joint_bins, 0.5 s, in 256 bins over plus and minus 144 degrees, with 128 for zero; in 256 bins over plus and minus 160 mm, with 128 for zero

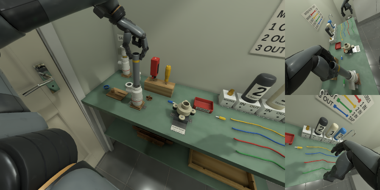R joints 94 100 -67 120 -97 89 -110, 480 -267 233, 0 0 -100, 87 -49 0, 74, tips 17 1 123, 28 92 125, 6 92 124, -13 40 67. L joints 130 101 -104 107 134 -72 -27, 508 287 302, -1 1 -100, -55 83 1, 24, tips 16 -26 123, 25 -67 125, 6 -65 124, -14 -42 56. Torso joints 521. Base. Camera 124 41 483, 65 37 -66, 49 -87 0

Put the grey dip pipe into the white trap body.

128 128 128 128 128 128 128 196 128 128 128 128 128 128 128 128 128 128 128 128 127 128 128 128 129 128 127 24 128 128 128 128 128 128 128 128 128 128 128 128 128 128 128 128
